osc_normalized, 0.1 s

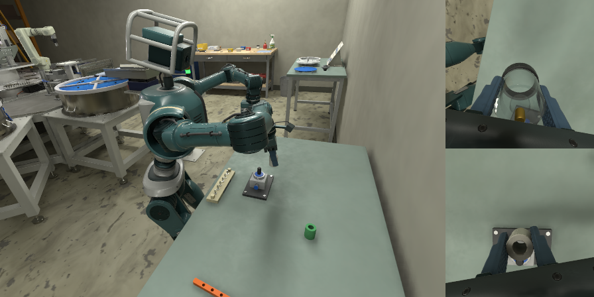R 418 -161 147, 26 -5 -96, -20 -98 0, 32. L 380 122 176, 0 0 -100, 95 -32 0, 54. Base. Camera 194 -926 645, 3 87 -49, 100 -6 -5

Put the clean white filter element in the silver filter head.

[-0.092, 0.049, -0.012, 0.000, 0.000, 0.000, 1.00, 0.000, 0.000, 0.000, 0.000, 0.000, 0.000, 0.20, 0.000, 0.000, 0.000]
